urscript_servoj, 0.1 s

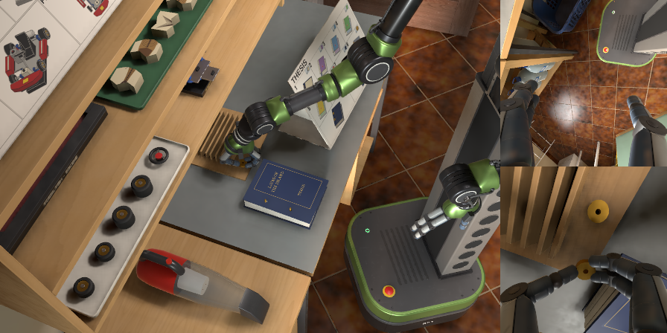R joints -7 17 62 -11 -39 -163, 619 -167 31, 0 0 -100, -100 6 0, 13, tips 0 -15 127, 12 15 130, -12 15 130. L joints 1 -51 132 0 -105 1, 137 222 118, 28 1 -96, -96 -3 -28, 126, tips 0 75 145, 12 -74 147, -12 -74 147. Torso joints 816. Base. Camera 670 798 1485, -4 -55 -84, -98 19 -8
servoj([-0.1251, 0.2883, 1.0817, -0.1924, -0.6887, -2.8469]) # right
rq_move(229) # right
set_thumb([0.000, -0.015, 0.127]) # right
set_index([0.012, 0.015, 0.130]) # right
set_middle([-0.012, 0.015, 0.130]) # right
servoj([0.0208, -0.8970, 2.3068, 0.0033, -1.8259, 0.0121]) # left
rq_move(0) # left
set_thumb([0.000, 0.075, 0.145]) # left
set_index([0.012, -0.074, 0.147]) # left
set_middle([-0.012, -0.074, 0.147]) # left
set_torso([0.816])
set_base([0.000, 0.000, 0.0000])

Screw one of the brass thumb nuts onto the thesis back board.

servoj([-0.1922, 0.2628, 1.2459, -0.1877, -0.8142, -2.8554]) # right
rq_move(255) # right
set_thumb([0.000, 0.001, 0.117]) # right
set_index([0.012, -0.001, 0.122]) # right
set_middle([-0.012, 0.000, 0.122]) # right
servoj([0.0242, -0.8969, 2.3062, 0.0021, -1.8254, 0.0086]) # left
set_base([0.000, 0.000, -0.0001])
